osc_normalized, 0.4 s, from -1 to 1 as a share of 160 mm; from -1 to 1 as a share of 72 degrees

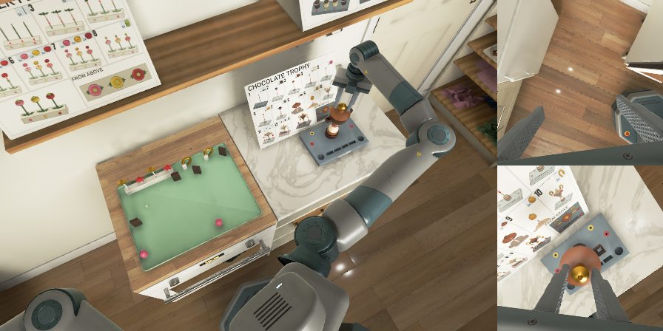R 212 -820 1096, 0 0 -100, -98 -20 0, 40. L 560 554 1071, 0 0 -100, 0 -100 0, 128. Base. Camera 119 8 2063, 25 -38 -89, -85 -52 -2

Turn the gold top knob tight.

[0.003, 0.001, 0.002, 0.002, -0.001, 0.251, 0.38, 0.000, 0.000, 0.000, 0.000, 0.000, 0.000, -1.00, 0.000, 0.000, 0.000]
